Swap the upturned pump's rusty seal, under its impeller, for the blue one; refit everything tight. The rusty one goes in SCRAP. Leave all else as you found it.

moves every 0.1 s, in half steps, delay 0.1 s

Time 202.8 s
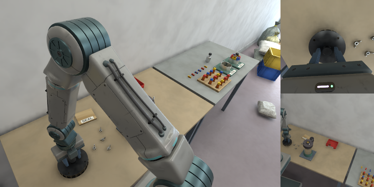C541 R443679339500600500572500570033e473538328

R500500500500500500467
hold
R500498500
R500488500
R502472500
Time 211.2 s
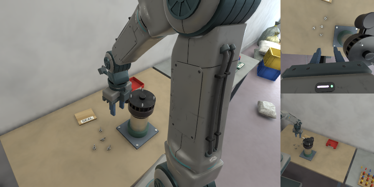C541 R486630365500600500559499581041e520508313

R469600473500488500500
R476604479500488502500
R483606482500488502500
R488606489500488500500
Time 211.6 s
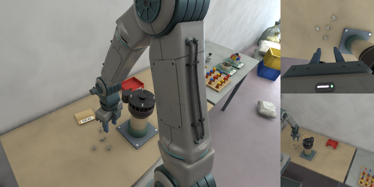C541 R481651360500600500552500586041e510516327

R491608494500488500500
R493604494500490500500
R496596497500490500500
R500570498502490500500
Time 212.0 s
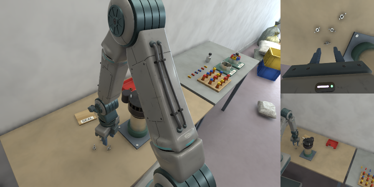C541 R479672359501600499545500589041e497529341

R500534500
hold
hold
hold
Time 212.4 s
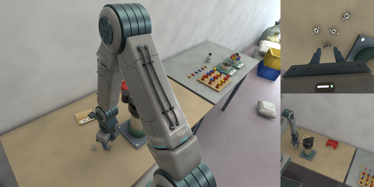C541 R479676359500600500542500591041e494532343

R500520500500494500500
R500540500500488500500
R500548502500488500500
R500536502
